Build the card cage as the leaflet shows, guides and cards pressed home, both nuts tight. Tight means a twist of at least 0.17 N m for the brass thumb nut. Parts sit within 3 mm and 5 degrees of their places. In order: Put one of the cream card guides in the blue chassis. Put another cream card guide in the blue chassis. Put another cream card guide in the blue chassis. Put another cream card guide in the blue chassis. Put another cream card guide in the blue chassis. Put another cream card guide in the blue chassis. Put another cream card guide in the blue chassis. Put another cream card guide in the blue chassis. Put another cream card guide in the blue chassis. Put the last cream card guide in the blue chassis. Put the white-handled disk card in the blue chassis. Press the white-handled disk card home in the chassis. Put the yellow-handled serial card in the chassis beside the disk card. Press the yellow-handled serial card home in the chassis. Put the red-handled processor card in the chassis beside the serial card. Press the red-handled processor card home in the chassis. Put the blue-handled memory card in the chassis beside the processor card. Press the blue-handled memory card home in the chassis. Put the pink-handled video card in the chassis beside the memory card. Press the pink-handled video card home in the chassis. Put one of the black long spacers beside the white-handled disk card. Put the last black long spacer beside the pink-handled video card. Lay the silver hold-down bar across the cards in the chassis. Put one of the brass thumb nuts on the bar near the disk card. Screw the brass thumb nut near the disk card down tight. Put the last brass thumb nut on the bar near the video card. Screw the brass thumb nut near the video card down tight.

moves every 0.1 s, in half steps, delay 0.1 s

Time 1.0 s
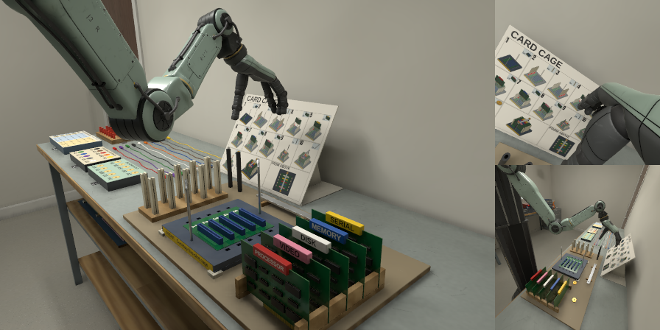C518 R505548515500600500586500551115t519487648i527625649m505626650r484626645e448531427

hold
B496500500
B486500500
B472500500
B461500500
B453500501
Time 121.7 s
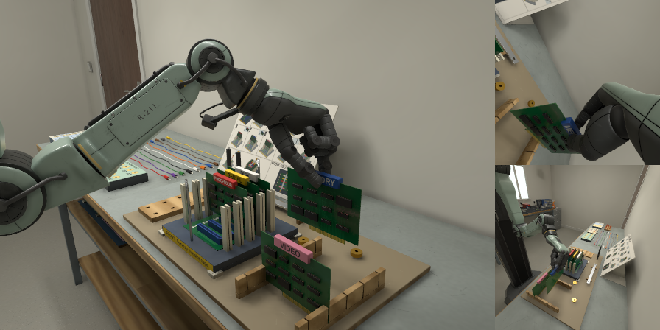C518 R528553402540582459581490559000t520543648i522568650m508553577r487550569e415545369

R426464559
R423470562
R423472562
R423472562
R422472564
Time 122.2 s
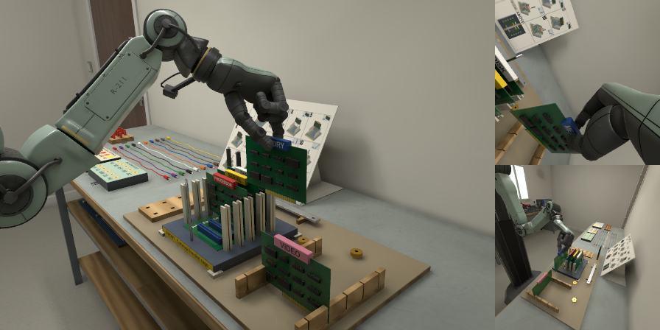C518 R506542420540582459581490558000t520543648i522568650m508554577r486551568e410545375

R422470564
R422474564
R422480564
R430506557t503514496m500501499r500501499
R444546545
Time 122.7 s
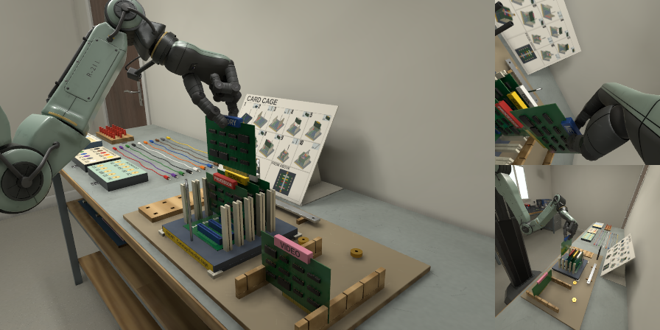C518 R484535437540582459581490558000t520543648i522568650m508554577r486551568e406544383

R464568528
R486564512499500502500
R498544503
R500520500
hold
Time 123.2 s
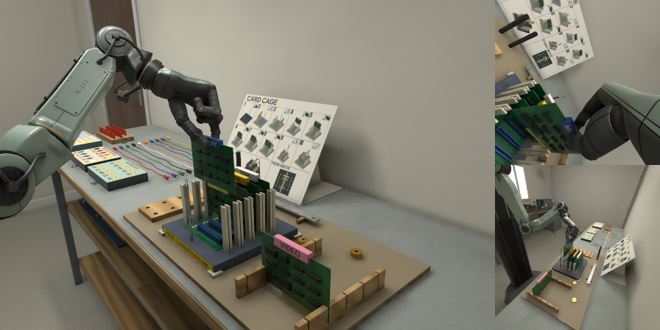C518 R478549443539582458581491558000t520542648i522568650m508555576r486552567e402546379

hold
hold
R503502500502502501500
R506506499500506503500
R503510500
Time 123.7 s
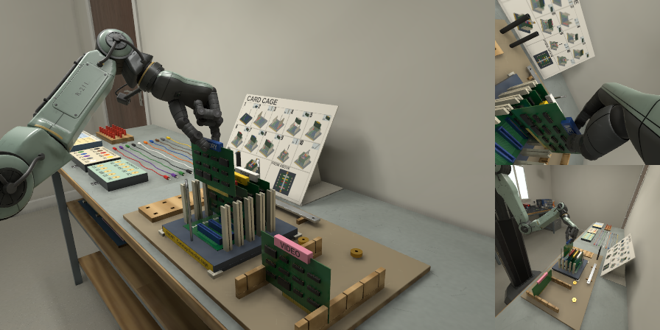C518 R478550442538582458582492557000t520542648i522568650m508555576r486552567e402546379

R500514500
R500514500
R498512499
R500508500
hold
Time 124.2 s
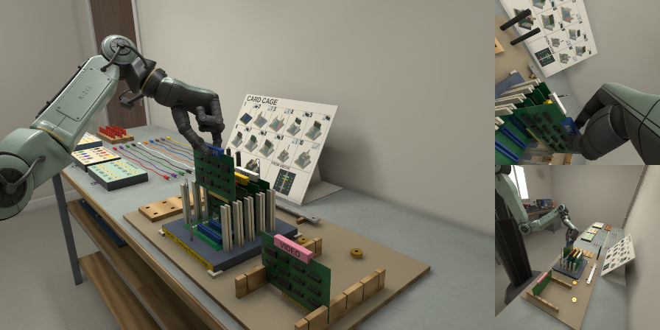C518 R478554442537582457582492556000t520542648i522568650m508555576r486552567e401546378

hold
hold
R500526500
R501552498
R500564497500502497500
